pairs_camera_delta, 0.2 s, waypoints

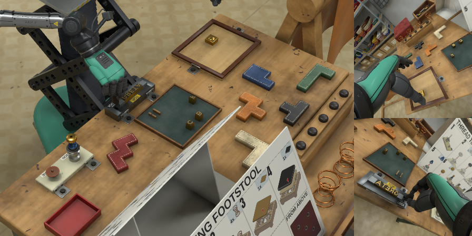R -167 -65 1587, -1 70 71, 80 43 -41, 5, tips 15 33 124, 16 60 125, 6 45 62, -10 42 56, -22 42 51. L 59 -344 1640, -2 70 72, -83 -41 38, 96, tips 15 12 123, 21 -106 124, 4 -106 125, -13 -107 122, -28 -104 102. Camera 1175, 2 -70 -72

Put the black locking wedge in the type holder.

R: position x=+1 y=+3 z=+3 rotation rx=+1.5 ry=-1.1 rz=+1.8 grip=-5 thumb thumb_x=+1 thumb_y=+14 thumb_z=-4 index index_x=+2 index_y=-12 index_z=-4 middle middle_x=+0 middle_y=+0 middle_z=+0 ring ring_x=+0 ring_y=+0 ring_z=+0 little little_x=+0 little_y=+0 little_z=+0 | L: position x=+0 y=+0 z=+0 rotation rx=+0.0 ry=+0.1 rz=+0.0
